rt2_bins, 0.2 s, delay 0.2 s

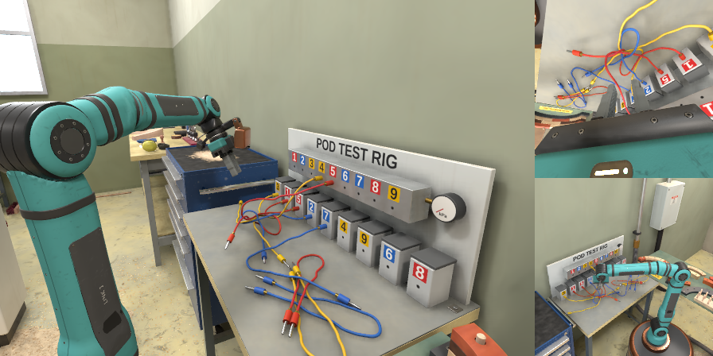R 557 160 220, 23 -37 -90, 86 51 1, 27. Camera -60 -607 479, 68 68 -28, 70 -71 -2

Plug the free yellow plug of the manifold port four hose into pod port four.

0 128 128 128 128 128 128 193
